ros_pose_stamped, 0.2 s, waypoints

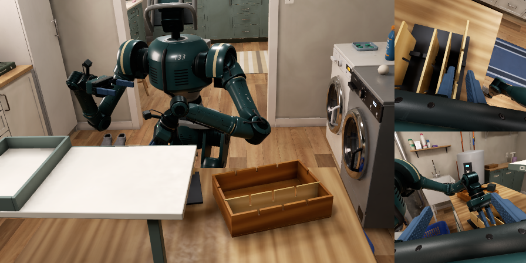R 353 -67 1177, -4 100 -7, 100 5 9, 110. L 448 78 981, 29 -52 -80, -88 -48 -1, 22. Base. Camera 1417 771 1632, -80 -41 -44, -42 90 -7
right_pose: {position: {x: 0.3535, y: -0.0670, z: 1.1767}, orientation: {x: -0.483, y: -0.549, z: -0.493, w: 0.471}}
right_gripper: {position: 0.1100}
left_pose: {position: {x: 0.4479, y: 0.0777, z: 0.9807}, orientation: {x: 0.815, y: -0.486, z: 0.275, w: 0.158}}
left_gripper: {position: 0.0225}
base: {forward: 0.0000, left: 0.0000, turn_left: 0.000}

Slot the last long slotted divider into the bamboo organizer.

right_pose: {position: {x: 0.3535, y: -0.0668, z: 1.1767}, orientation: {x: -0.483, y: -0.549, z: -0.493, w: 0.471}}
left_pose: {position: {x: 0.4481, y: 0.0780, z: 0.9554}, orientation: {x: 0.815, y: -0.485, z: 0.275, w: 0.158}}
